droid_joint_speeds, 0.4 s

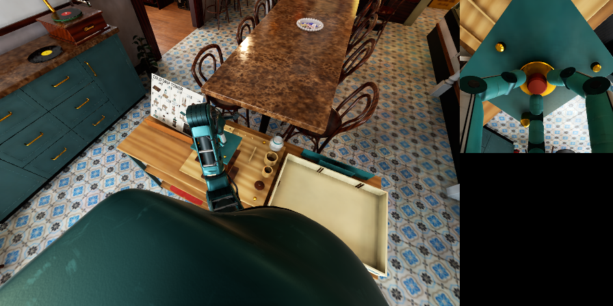R joints -55 28 116 -21 -103 -163, 368 342 364, 5 2 -100, -90 -43 -5, 30, tips 0 -23 152, 20 12 152, -19 11 152. Torso joints 834. Base. Head 38 59. Camera 84 42 934, 41 32 -85, 62 -79 0

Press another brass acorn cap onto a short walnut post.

[0.01, 0.09, 0.05, -0.01, -0.13, -0.06, 0.76, 0.000, -0.002, 0.003, 0.000, 0.000, 0.000, -0.002, 0.002, 0.001, 0.000, 0.000, 0.000, 0.000, 0.00, 0.00]
